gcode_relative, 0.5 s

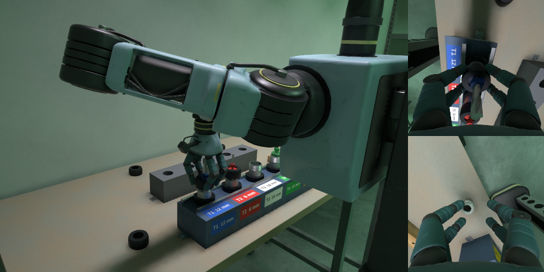R 235 -494 74, 0 0 -100, -88 48 0, 38, tips 18 -27 131, 19 27 131, -19 27 131, -19 -27 131. L 332 121 139, 0 0 -100, 99 12 0, 27, tips 20 22 129, 19 -22 130, -19 -22 130, -19 23 130. Base. Camera -195 601 490, 71 -64 -31, -66 -75 2

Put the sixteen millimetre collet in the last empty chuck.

T1 G91 G1 X18.7 Y8.1 Z-0.8
T2 G91 G1 X-0.2 Y0.1 Z-0.3 A-0.2 B0.2 C-58.8 S12.3
